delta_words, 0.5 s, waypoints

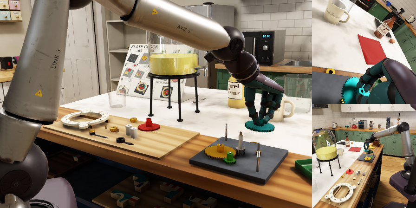R 263 241 754, 6 100 3, 89 -7 45, 8, tips 15 34 124, 23 57 125, 6 57 125, -10 42 56, -22 42 51. Base. Camera 359, -1 25 97, 100 3 0

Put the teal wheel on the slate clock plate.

R down 26 tipnear 3 tipright 3 close 8t499509497i499495498m500494498r500499501l500500500 B500500500
